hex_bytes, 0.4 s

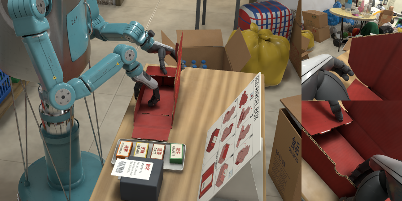R -26 999 1500, -19 98 2, 98 19 -4, 31, tips 15 24 124, 21 69 126, 4 70 125. L 93 948 1656, 42 69 -60, -69 -18 -70, 84, tips 15 7 122, 21 -92 126, 4 -92 125. Base. Camera 1020, 0 55 83, 100 0 0

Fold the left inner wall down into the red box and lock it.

800800800800800800A0D8008008008008008008008008007AC8527DE8C47815B76B581773E80C7FA85C800801824800800800800
